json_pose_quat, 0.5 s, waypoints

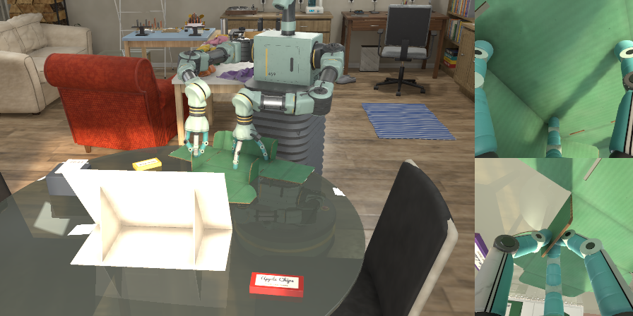R 654 -129 63, 15 -1 -99, 3 100 0, 0, tips 0 -10 145, 4 3 146, -6 3 146. L 518 12 14, 0 0 -100, 100 -3 0, 142, tips 0 83 146, 72 -42 146, -72 -41 146. Base. Camera 2006 712 762, -82 -40 -41, -44 90 -2
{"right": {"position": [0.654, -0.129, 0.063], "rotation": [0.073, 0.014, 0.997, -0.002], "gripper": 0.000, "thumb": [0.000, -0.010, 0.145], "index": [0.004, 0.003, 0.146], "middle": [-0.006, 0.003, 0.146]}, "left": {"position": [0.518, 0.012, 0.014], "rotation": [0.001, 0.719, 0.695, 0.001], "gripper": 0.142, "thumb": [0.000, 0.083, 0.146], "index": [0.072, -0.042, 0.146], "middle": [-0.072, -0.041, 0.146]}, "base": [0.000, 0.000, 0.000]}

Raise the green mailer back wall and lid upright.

{"right": {"position": [0.624, -0.128, 0.077], "rotation": [0.094, 0.018, 0.995, -0.001], "gripper": 0.033, "thumb": [0.000, 0.014, 0.129], "index": [-0.027, -0.016, 0.116], "middle": [0.024, -0.014, 0.117]}, "left": {"position": [0.517, 0.013, 0.000], "rotation": [-0.001, 0.718, 0.696, 0.000], "gripper": 0.135, "thumb": [0.000, 0.076, 0.149], "index": [0.062, -0.034, 0.151], "middle": [-0.066, -0.034, 0.150]}}
